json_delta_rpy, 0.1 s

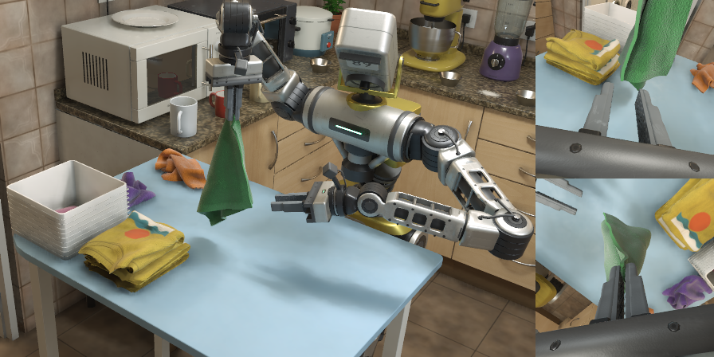R 448 -101 352, 0 0 -100, 88 -47 0, 4. L 413 14 164, 36 -90 -24, -93 -37 0, 26. Base. Camera 1507 774 906, -72 -52 -46, -61 79 6

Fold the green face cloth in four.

{"right": {"rotation": {"roll": 0.0, "pitch": 0.0, "yaw": -2.5}, "grip": 0.00}, "left": {"position": {"x": 1.4, "y": -1.7, "z": 0.5}, "rotation": {"roll": 0.1, "pitch": 0.3, "yaw": 0.0}}}
